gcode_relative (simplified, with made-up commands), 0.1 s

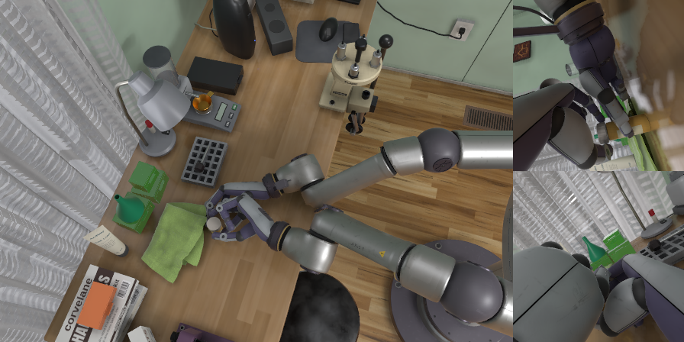R 849 53 40, 36 89 -27, 93 -37 4, 23, tips 17 31 137, 24 70 137, 5 69 138, -11 28 71. L 846 59 81, 90 30 -33, -37 91 -18, 15, tips 16 -25 137, 25 -77 138, 6 -34 92, -11 -30 83. Camera 632 315 1025, 14 -39 -91, -98 -18 -7

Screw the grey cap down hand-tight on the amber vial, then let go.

T1 G91 G1 X0.0 Y0.0 Z0.0 A0.0 B0.0 C0.0 S7.9
T2 G91 G1 X-0.2 Y-0.2 Z0.5 A0.0 B-0.2 C2.5 S15.5
T2 M100 (middle) 0.0 -0.6 1.0
T2 M100 (ring) 0.0 -0.2 1.1
